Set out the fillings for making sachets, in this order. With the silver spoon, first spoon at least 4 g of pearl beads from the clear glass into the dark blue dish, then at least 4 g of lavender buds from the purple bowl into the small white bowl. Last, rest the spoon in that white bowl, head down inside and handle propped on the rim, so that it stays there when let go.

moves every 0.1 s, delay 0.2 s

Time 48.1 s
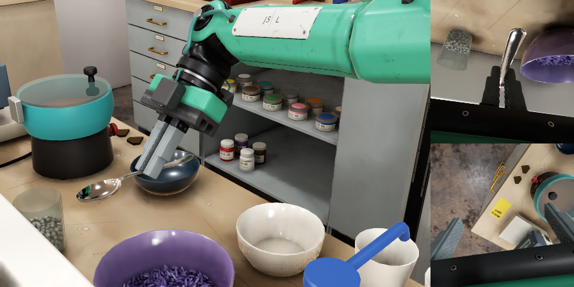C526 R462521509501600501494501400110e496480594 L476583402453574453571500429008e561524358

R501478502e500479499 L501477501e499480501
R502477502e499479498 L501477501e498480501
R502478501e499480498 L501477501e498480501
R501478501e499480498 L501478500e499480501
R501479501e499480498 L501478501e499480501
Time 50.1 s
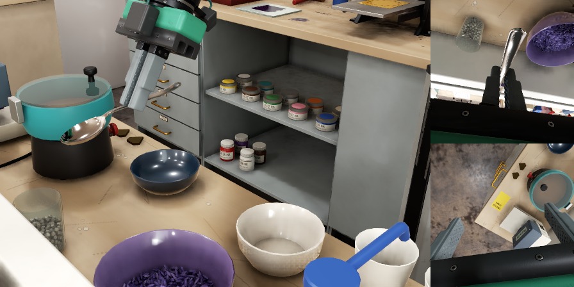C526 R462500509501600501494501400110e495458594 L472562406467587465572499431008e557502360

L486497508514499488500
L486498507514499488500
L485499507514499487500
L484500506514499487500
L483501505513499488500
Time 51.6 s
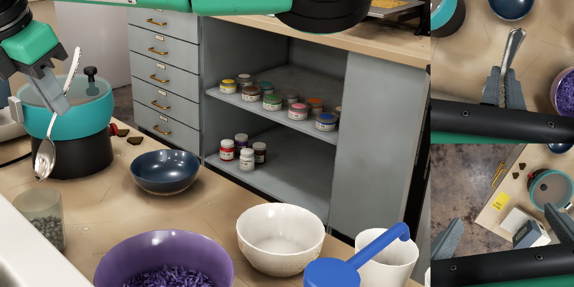C526 R462500509501600501494501400110e495458594 L448565412527591530575500434008e526514381

hold
hold
L498505498501500499500
L496512495502500499500
L496518494503499498500
L496522494503500498500
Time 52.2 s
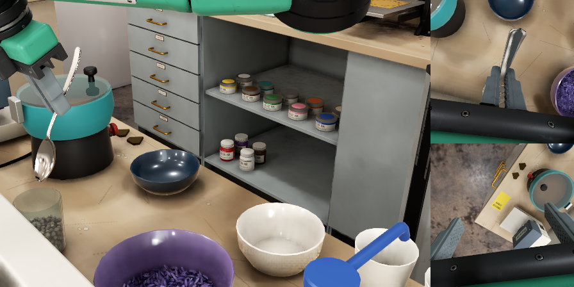C526 R462500509501600501494501400110e495458594 L448566411527591530575500434008e526514382

L497523496502500498500
L499522498501500499500
L500519500
L502516501
L502514502499500501500e497502505
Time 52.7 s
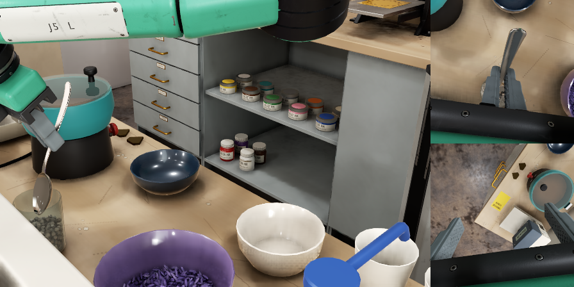C526 R462500509501600501494501400110e495458594 L445578408531589535575500434008e522518387

L502513501498500502500
L502510501496500503500
L502509502495500505500
L502508502491500508500
L504508503488500510500
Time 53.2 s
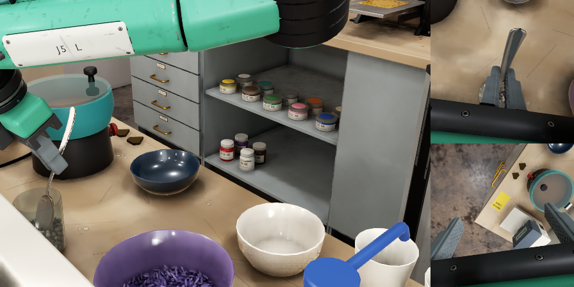C526 R462500509501600501494501400110e495458594 L446586408528590532575500434008e522520388

L505504505487499511500
L506500506487499512500
L506497507487500511500
L507497507488500510500
L506497508490500510500
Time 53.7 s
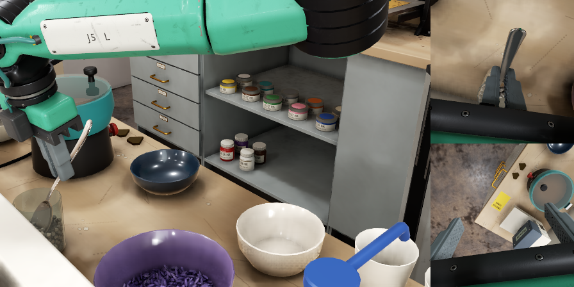C526 R462500509501600501494501400110e495458594 L447589410511599513576500435008e531521381

L506496506491500509500
L505492505494500505500
L504489503497500502500
L503487504
L504488505
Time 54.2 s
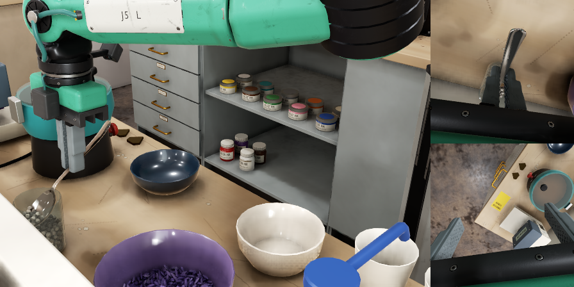C526 R462500509501600501494501400110e495458594 L449588413495600495576500435008e536519377

L506490507496500503500
L508494508492500507500
L509499509488500510500
L508503508486500511500
L507506508486500512500
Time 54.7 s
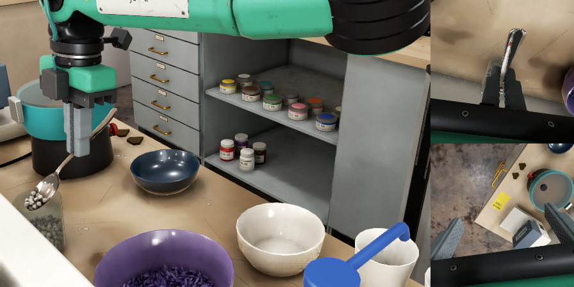C526 R462500509501600501494501400110e495458594 L451583415492599491576500435008e537518375

L505506506486500513500e500506504
L505507505486500513500
L505506505486500512500
L505504505488500510500
L506501506490501509500
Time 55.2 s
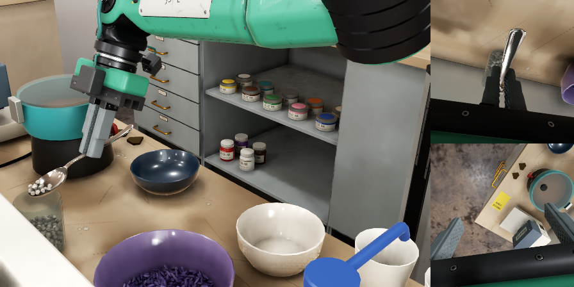C526 R462500509501600501494501400110e495458594 L454586418469588465576500435008e539521376

L513500512494502506500
L521500519497504503500
L527499526498505501500
L531500529498506501500e502506503
L531500529499506500500
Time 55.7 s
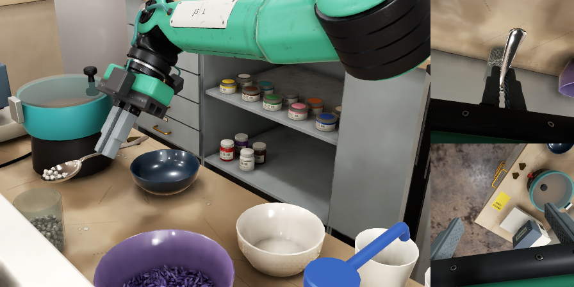C526 R462500509501600501494501400110e495458594 L458588422457578454574500433008e540525378

L529500527500505499500
L528502526501505499500
L528503525502505499500
L527504525502505498500
L528505526502505497500e499509507
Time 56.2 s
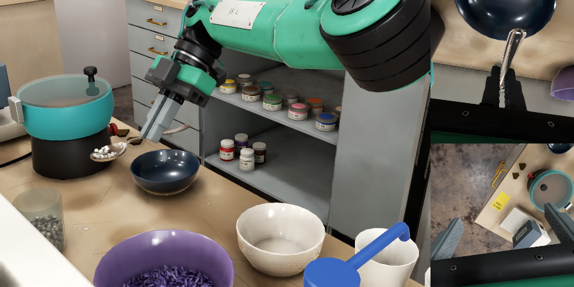C526 R462500509501600501494501400110e495458594 L475589438452577458566500425008e542529379

L528506527502505496500e498508507
L527506525503505496500
L523505521503505496500
L518504517502504496500
L510502510
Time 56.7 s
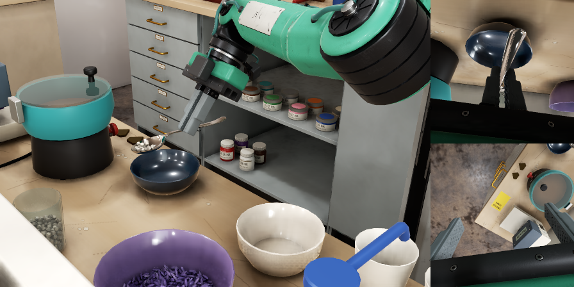C526 R462500509501600501494501400110e495457594 L489592451453581466559500419008e543534382

hold
L501499501
hold
hold
hold
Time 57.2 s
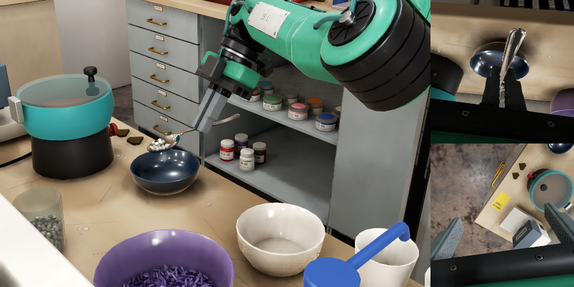C526 R462500509501600501494501400110e495458594 L493593455455584469556499417008e544536384

L502499501503500497500
L502500501506500493500
L502500501508500489500
L502499501509500486500
L501497501510500485500
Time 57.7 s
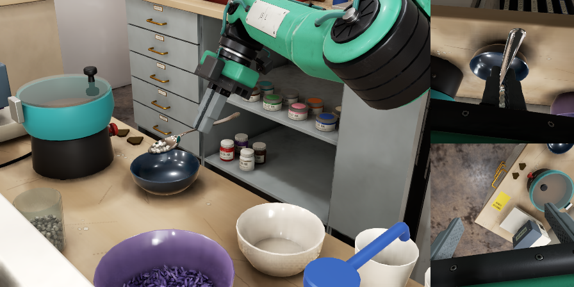C526 R462500509501600501494501400110e495457594 L494593456459587473556500417008e544535383

L499496500510500484500
L499495500511500484500
L499493500511500485500
L498491498510500485500
L497491498510500485500e493490496
